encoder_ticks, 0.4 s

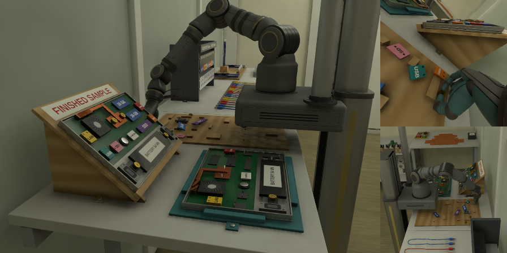R joints 36 63 40 98 5 27 -96, 480 88 769, 0 0 -100, 22 98 0, 4, tips 15 27 90, 16 50 92, 6 37 56. Torso joints 557. Base. Camera 91 1098 1124, 22 -93 -30, -97 -23 -1
2453,2763,2503,3165,2104,2356,953,4,15,27,90,16,50,92,6,37,56,557,0,0,2048

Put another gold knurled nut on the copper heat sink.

2460,2739,2511,3176,2109,2367,961,0,16,34,86,17,41,87,6,37,54,557,0,0,2048
